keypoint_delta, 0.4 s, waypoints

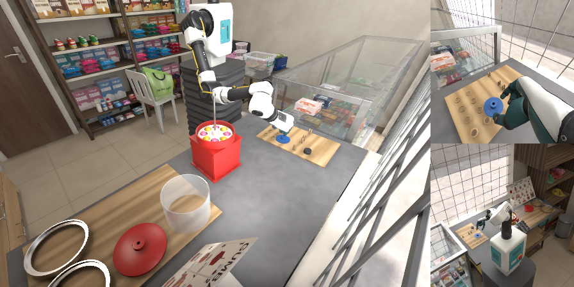R 288 491 747, 13 85 51, 97 0 -26, 21, tips 15 22 125, 15 72 125, 6 44 74, -10 40 66, -22 39 60. Base. Camera 584, -2 61 79, 100 3 0

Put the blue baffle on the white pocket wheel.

R523522517515493509505493507t500500500i500500500m500500500r500500500l500500500
